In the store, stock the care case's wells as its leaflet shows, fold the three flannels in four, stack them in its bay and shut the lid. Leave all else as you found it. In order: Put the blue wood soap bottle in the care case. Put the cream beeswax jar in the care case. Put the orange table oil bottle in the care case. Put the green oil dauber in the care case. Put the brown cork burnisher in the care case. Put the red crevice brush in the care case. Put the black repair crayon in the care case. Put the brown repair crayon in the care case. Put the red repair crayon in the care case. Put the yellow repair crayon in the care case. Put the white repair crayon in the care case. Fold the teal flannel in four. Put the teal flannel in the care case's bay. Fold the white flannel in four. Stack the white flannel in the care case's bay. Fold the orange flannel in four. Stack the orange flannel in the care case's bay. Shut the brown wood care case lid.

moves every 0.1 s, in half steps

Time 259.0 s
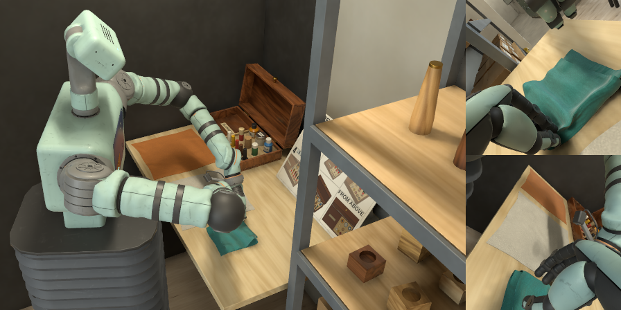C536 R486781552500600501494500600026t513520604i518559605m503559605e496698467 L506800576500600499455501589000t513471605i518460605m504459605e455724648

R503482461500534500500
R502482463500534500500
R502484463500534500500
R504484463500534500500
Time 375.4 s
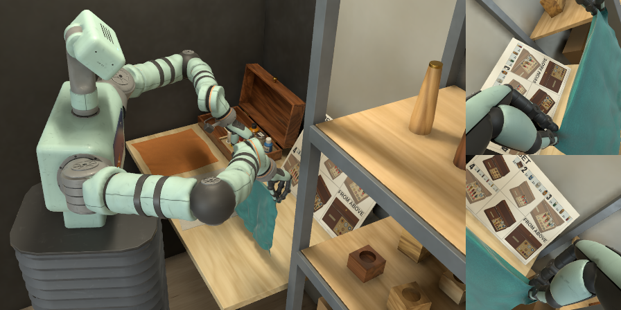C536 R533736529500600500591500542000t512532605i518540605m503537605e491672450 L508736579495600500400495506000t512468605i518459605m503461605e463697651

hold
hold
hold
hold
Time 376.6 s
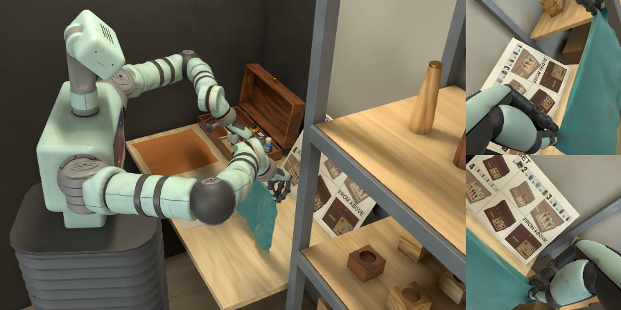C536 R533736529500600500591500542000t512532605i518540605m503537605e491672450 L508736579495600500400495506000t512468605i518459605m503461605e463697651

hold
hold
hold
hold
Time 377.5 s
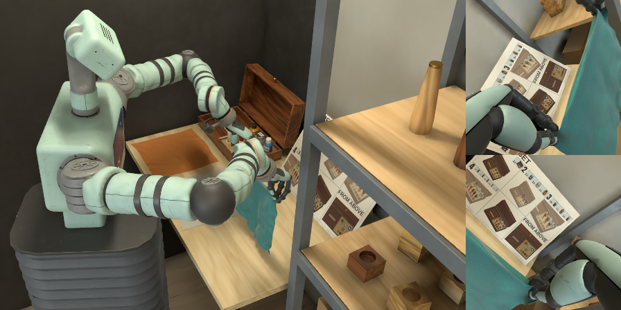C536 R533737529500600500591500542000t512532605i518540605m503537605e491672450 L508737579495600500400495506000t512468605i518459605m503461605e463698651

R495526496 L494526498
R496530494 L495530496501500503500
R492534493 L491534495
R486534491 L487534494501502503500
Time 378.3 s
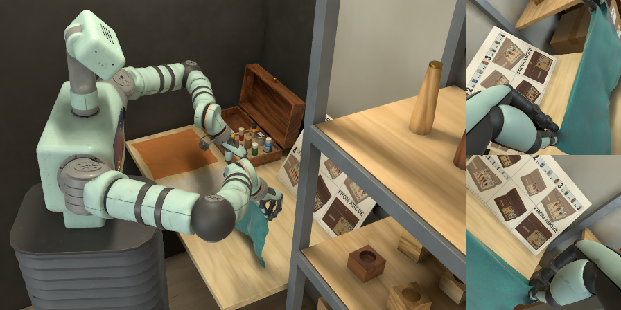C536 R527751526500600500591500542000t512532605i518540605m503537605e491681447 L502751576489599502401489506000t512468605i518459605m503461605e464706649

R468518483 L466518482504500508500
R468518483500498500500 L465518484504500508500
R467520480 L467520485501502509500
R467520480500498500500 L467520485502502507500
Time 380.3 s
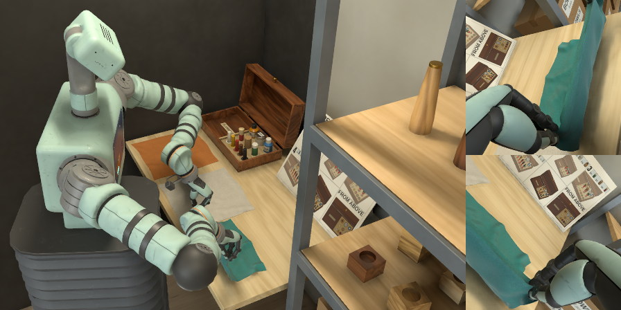C536 R500776512500600500588500548000t512532605i518540605m503537605e483701434 L475776562479598505402479506000t512468605i519459605m503461605e464727636

hold
L497498501
R498498499 L497500501
R499504502500498500500 L498506506500498500500
R502512507 L501512509498496499500
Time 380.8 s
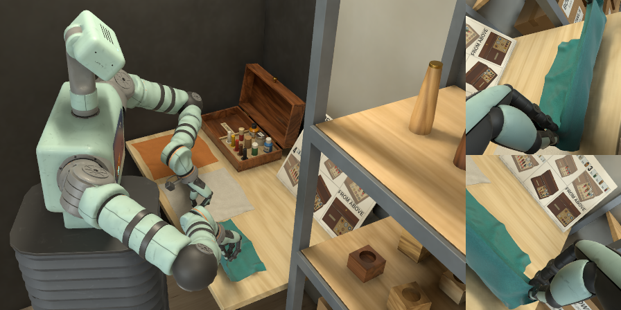C536 R500777512500600500588500548000t512532605i518540605m503537605e483701434 L475777562479598504402479505000t512468605i519459605m503461605e464728636

R507518511 L506518513496494499500
R513520513502500501500e509510518 L510522514496492499500
R518520515 L516522516497490497500
R523518514 L522520516499488496500
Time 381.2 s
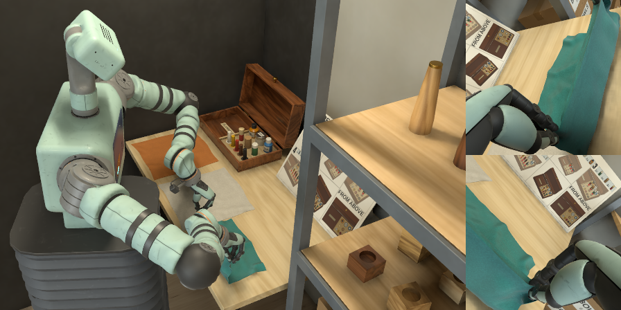C536 R503782515500600500588500548000t512533605i518540605m503537605e484704437 L478782565480598500402480500000t512468605i519459605m503461605e460729639

R525516513 L525516515500488494500
R525514513 L525516515501488492500
R525514515 L525516515501488492500t504471486i496519490
R525516515 L525516515500488494500
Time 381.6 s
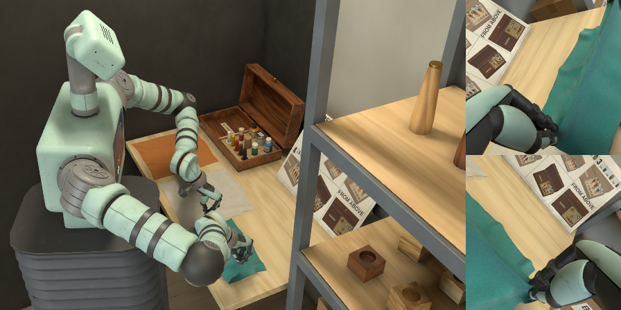C536 R509786518500600500588500548000t512533605i518540605m503537605e486706441 L484786568485599499402485491000t512468605i519459605m503461605e458730640

R525518513 L525516515500488494500
R525518513 L523518512501488492500
R523518512 L523518512503488492500m502510495
R523518512 L523518514503488492500
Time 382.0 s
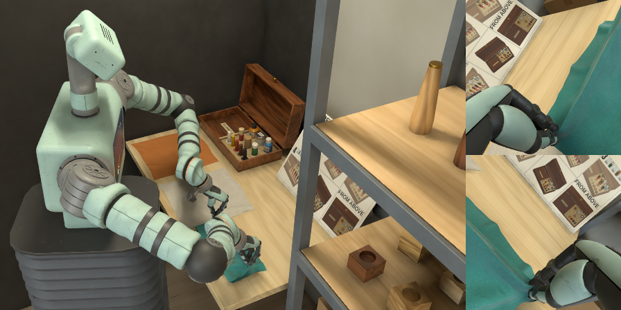C536 R515791521500600500588500548000t512533605i518540605m503537605e488709446 L490791571490599499402490481000t512468605i519460605m503461605e457732640

R521520512e508508526 L521520513501490490500
R518522510 L518524510501490490500
R512522508 L511524506501492492500m502509494
R507522504 L505522504503494492500i496519490
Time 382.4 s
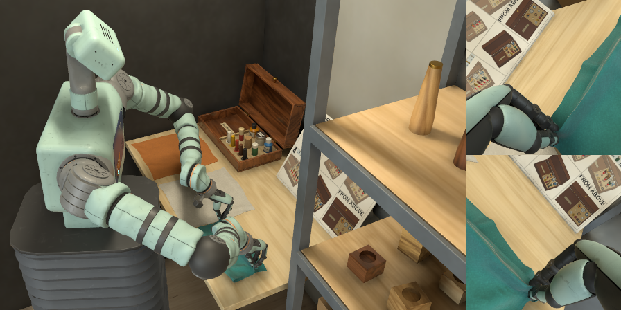C536 R519796524500600500588500548000t512533605i518540605m503537605e489712450 L494796573496600499403496474000t512468605i519460605m503461605e455735638

R504518501 L501516503502494494500
R500512500 L500512500501496496500
R500504500 L500506500501498496500
hold
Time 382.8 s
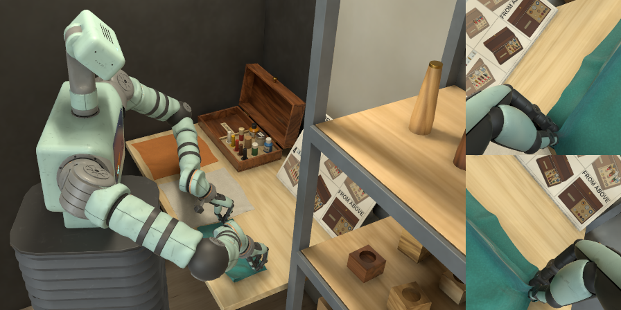C536 R520800524500600500588500548000t512533605i518540605m503537605e488714451 L495800574500600501404500471000t511468605i518460605m503461605e454737637

Lt505471486
hold
R497498501t504528486m502492495
R497500501t503519491i499490495m501500497 L498502499t503481492i498510495m501501498
R500504500t502499498i500511501m500513500 L500504500t502500498i500490501m500487500
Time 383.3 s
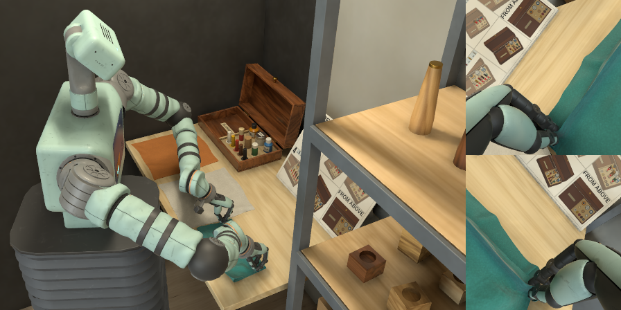C536 R520800524500600500588500548000t513533605i521540605m503539605e488714452 L495800574500600501404500471000t511468605i519459605m503460605e454737637

R500504500t501485500i500520501m500522501 L500506500t501514500i500480501m499478501
R500504500t500481500i497521500m501519500 L500504500t501518500i499478501m501481500e506496500
Ri499517499m501516500 Lt501518501i499483499m501485500
Rt500492500i498507499m501507499 Lt500508500i499493499m501494499
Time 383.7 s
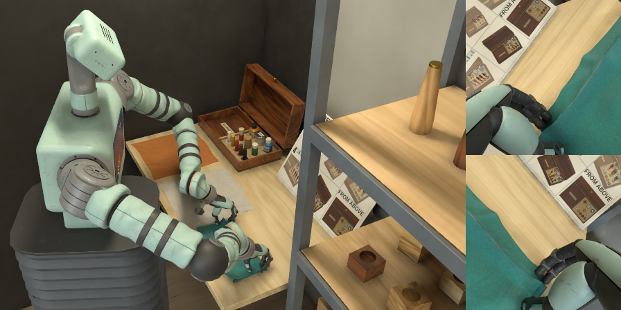C536 R520801524500600500588500548032t513516604i519562605m504561605e488715452 L495801574500600501404500471032t513483605i518438606m503439605e455737637

Rt500498500m500503500
L499498502
hold
R500498500
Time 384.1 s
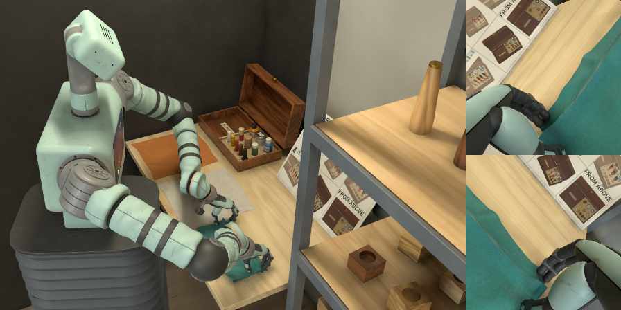C536 R520801524500600500588500548034t513516604i517563605m504563605e488715452 L495801574500600501404500471034t513484604i517437605m503437605e455737637

hold
R499496502
L500496500
hold
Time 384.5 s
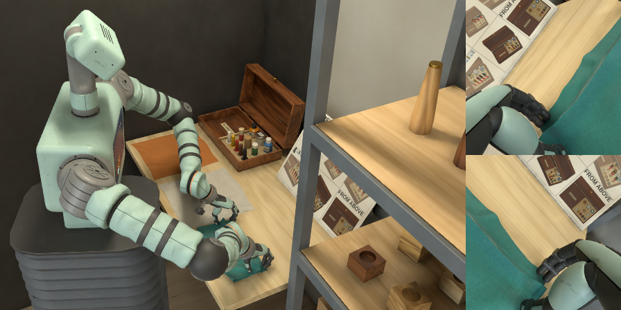C536 R521801524500600500588500548034t513516604i517563605m504563605e488715452 L496801574500600501404500471034t513484604i517437605m503437605e455737637

hold
L498498499
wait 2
R498476499t500497500i500503500m500503500 L498478499t500503500i500497500m500497500
R496452499500498500500t500492500i500508500m500508500 L498458499500502500500t500508500i500492500m500492500
R481444500497488497500 L501452496500512500500i500493500
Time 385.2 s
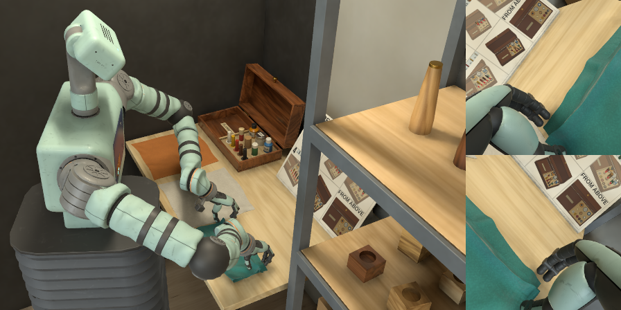C536 R520796524500600500587500549040t513513604i517566605m504565605e489712451 L496797574500600500404500472039t512487604i518434605m503435605e455736638

R461448502495480496500e507458485 L503456491500520500500
R449462502495474496500e505464487 L506466487500526500500t500502500
R443476500495468496500 L506476487500530500500
R447484501495466496500 L506484487500530500500e519466513
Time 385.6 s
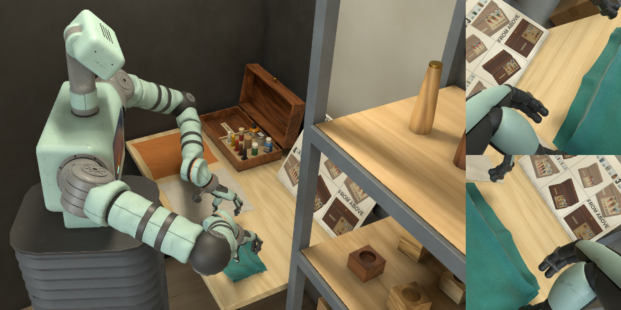C536 R510788525504600497576499565050t513508604i517571605m504570605e489705447 L497790572500600501400500490049t512492604i518430605m503430605e458729641

R454488505495466496500 L506486487498530499500e518466510
R463492509498466495500 L505488487498530499500
R469494511498468495500 L505490485500530500500
R473498512498468495500 L505492485499530502500
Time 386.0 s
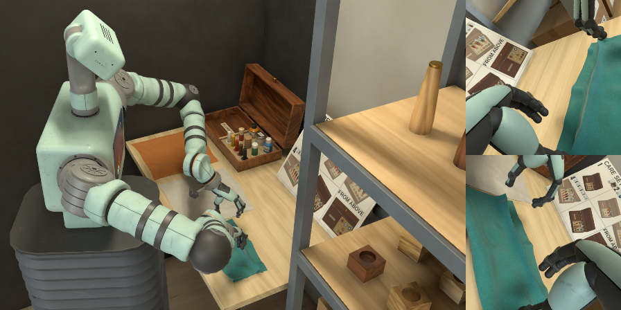C536 R502787526509600496557498582050t513508604i517571605m504570605e490703447 L499788569500600500401500513049t512492604i518430605m503430605e462723642

R477500511498466495500 L506494483500530500500
R479500512499466496500 L505496480500530500500
R480502514499468496500 L503496480498530499500
R483502513499468496500 L503498480498530499500
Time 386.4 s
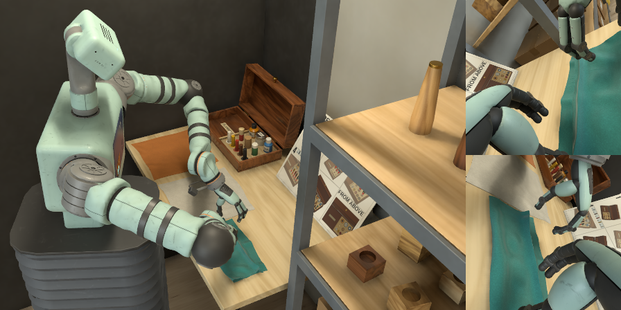C536 R498787529514599497534498594050t513508604i517571605m504570605e491701449 L500788564500600500407500536049t512492604i518430605m503430605e464719642

R485504514499466496500e512482525 L503500478500530500500e520478490
R485504514499466496500 L502502475500530500500
R487504514499466496500 L502502475500530500500
R487504514500468494500 L500502475500530500500
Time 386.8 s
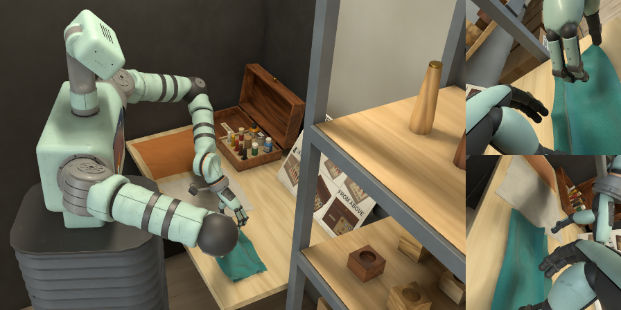C536 R495789533518598501509497600050t513508604i517571605m504570605e493698454 L501788559500600500418500557049t512492604i518430605m503430605e468715640

R486506516500468494500 L500504475500530500500
R489506515498466495500 L500506475500530500500
R487504514498466495500 L503504473500530500500
R489504515499468496500 L503504473499530502500
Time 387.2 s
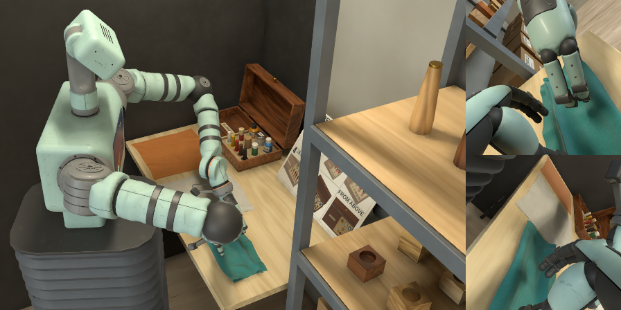C536 R493791536521598505483499598050t513508604i517571605m504570605e495695461 L502790554501600500433500574049t512492604i518430605m503430605e473712635

R489504515499468496500 L501506473499530502500
R489504513499470496500 L500504475500526500500
R490504511499474496500 L501502479500522500500
R490502509501480496500 L499502485500518500500
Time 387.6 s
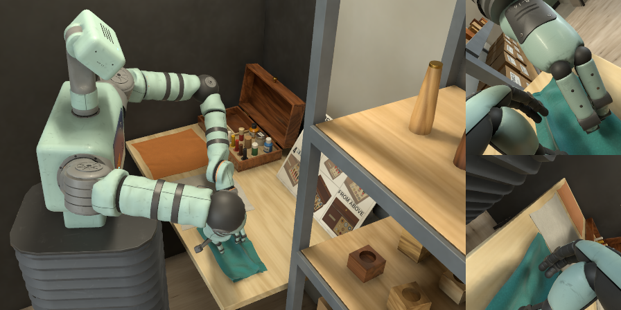C536 R491792540523597510461500592050t513508604i517571605m504570605e497694468 L502792548500600500449500586049t512492604i518430605m503430605e478708629

R492500506501486498500 L498500487500514500500
hold
R497498501500498500500 L499498497
hold
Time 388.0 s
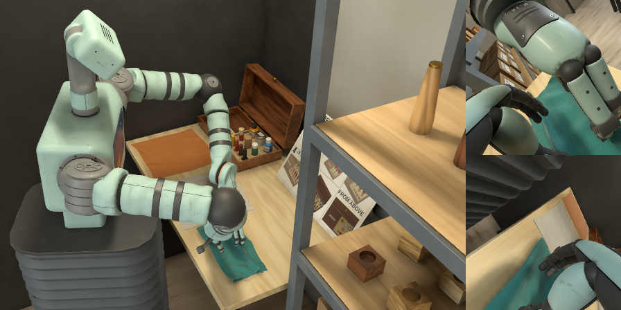C536 R490793540523597512455500589050t513508604i517571605m504570605e497694469 L502792547500600500455500589049t512492604i518430605m503430605e480706626

hold
R500502500498500499500 L497504501
R500508500 L497510501
R500516500498500499500 L498516499
